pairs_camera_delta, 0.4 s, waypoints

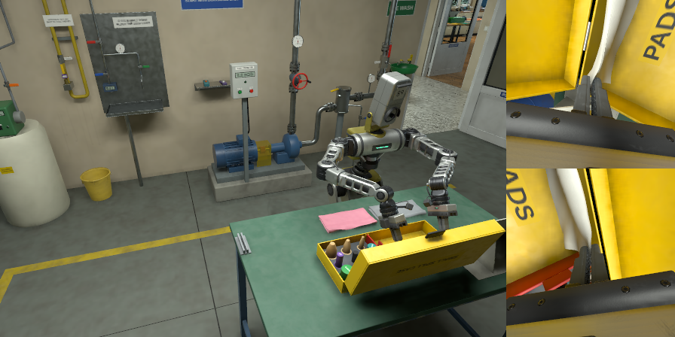R 585 303 1302, 27 96 -6, 21 -12 -97, 4. L 796 271 1352, 7 99 -11, -22 12 97, 5. Base. Camera 1037, -2 -87 -49

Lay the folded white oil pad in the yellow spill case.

R: position x=-13 y=+23 z=+74 rotation rx=+6.7 ry=-1.1 rz=+1.9 grip=-2 | L: position x=-14 y=+23 z=+74 rotation rx=+6.9 ry=-0.5 rz=+1.6 grip=-5
